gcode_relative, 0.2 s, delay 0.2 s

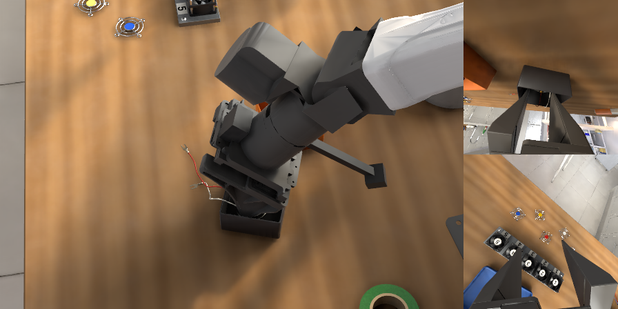R 307 -306 130, 66 7 -75, 58 -69 44, 75. L 305 130 27, 49 -24 -84, 43 90 0, 40. Camera 433 602 752, -13 -59 -80, -97 25 -2

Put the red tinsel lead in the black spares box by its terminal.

T2 G91 G1 X2.8 Y-6.1 Z16.8 A-0.2 B-0.1 C-2.5 S32.7
